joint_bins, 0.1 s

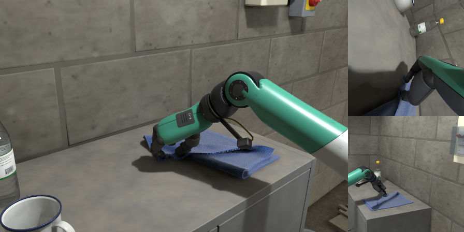R joints -11 12 99 10 -60 -63, 730 148 20, 55 -28 -79, 48 88 2, 12, tips 19 35 152, 23 81 153, 9 53 89. Camera 158 631 400, 71 -61 -35, -65 -76 1

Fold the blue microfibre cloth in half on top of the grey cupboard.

129 127 129 129 128 127 0 128 130 127 128 126 127 128 128 127
